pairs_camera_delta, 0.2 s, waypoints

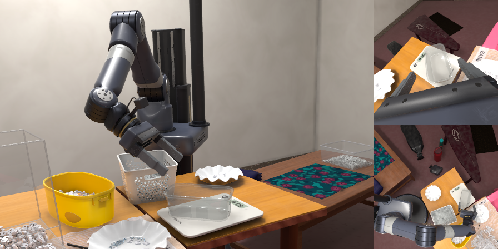R -39 92 889, 77 63 -11, -27 17 -95, 110. Camera 389, -4 -98 -18

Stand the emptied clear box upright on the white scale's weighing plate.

done
